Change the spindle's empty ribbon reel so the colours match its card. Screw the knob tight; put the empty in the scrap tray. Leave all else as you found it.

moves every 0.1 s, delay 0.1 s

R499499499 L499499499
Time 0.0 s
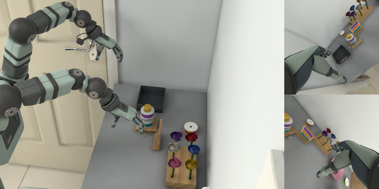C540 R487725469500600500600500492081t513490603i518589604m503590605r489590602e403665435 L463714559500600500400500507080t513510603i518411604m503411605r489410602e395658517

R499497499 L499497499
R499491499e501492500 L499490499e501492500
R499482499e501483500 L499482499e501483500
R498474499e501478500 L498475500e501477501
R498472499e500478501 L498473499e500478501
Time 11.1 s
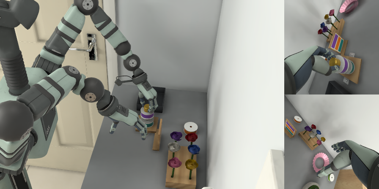C540 R489703442500600500600500496081t513490603i518589604m503590605r489590602e427640389 L505751525499600500419500559023t512478604i520442605m504441605r492465548e446649554

L498497501500447499500t505462480i497522491m500521490e502486461
L498497501500450500500e507495469
L498497501500450500500t506463481e513502472
L498496501500449500500e516504458
L498496501501447500500e515506447
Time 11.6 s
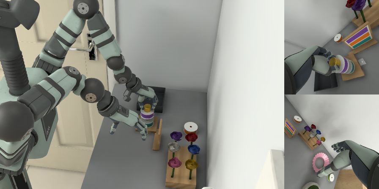C540 R489703442500600500600500496081t513490603i518589604m503590605r489590602e427640389 L505752525500600499407499463023t513477604i519442605m505441605r492464547e450644533

R497499500 L497497501501445500500
L497497502501444500500
L496497502500443500500
L496497502500443500500
L496497502500443500500
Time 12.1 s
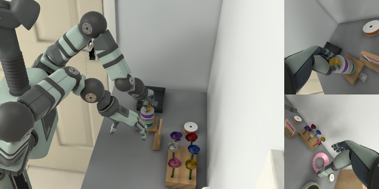C540 R489703441500600500600500496081t513490603i518589604m503590605r489590602e427640389 L506751525500600500479500402023t515478604i519442605m505442605r492464547e458652514

L495497502500443501500t502462480
L495497502500444501500t500471488i499516495m500514494
L494497502501444501500t499491498i500504499m500504499
L494498501501444500500t500499500i500499500m500499500e519531494
L494498501500443500500t500499500e517528498
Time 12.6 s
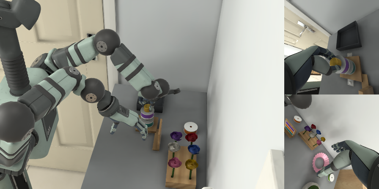C540 R489703441500600500600500496081t513490603i518589604m503590605r489590602e427640389 L506751525500600501570500429026t515481605i520443605m505443605r492464547e469666510

L496499500499444500500e515525507
L498500501499444500500m500499500e513519522
L499501502500448501500t502496499i500497500m500497500e510512533
L498501503500464501500t503500499i500493500m500493500r500501501
Lt502504499i500491500m500491500r500501504
